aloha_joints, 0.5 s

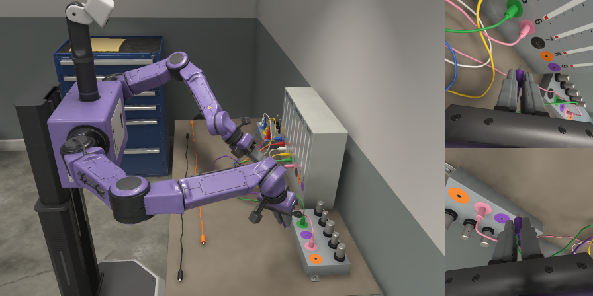R joints 99 60 83 76 -54 -81 -14, 641 -366 962, 35 24 -91, -77 63 -13, 12. L joints 113 6 63 87 -100 -63 -28, 626 -69 971, 73 -15 -66, 36 -74 57, 12. Torso joints 699. Base. Camera 382 -1207 1684, 8 87 -50, 100 -8 2
[1.974, 0.113, 1.105, 1.524, -1.753, -1.092, -0.482, 0.13, 1.723, 1.045, 1.456, 1.332, -0.951, -1.412, -0.253, 0.13, 0.699, 0.000, 0.000, 0.000]

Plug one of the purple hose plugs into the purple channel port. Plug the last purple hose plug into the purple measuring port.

[1.749, -0.059, 1.131, 1.099, -2.002, -0.609, -0.850, 0.00, 1.555, 0.990, 1.555, 1.133, -0.819, -1.107, -0.450, 0.00, 0.700, 0.000, 0.000, 0.000]
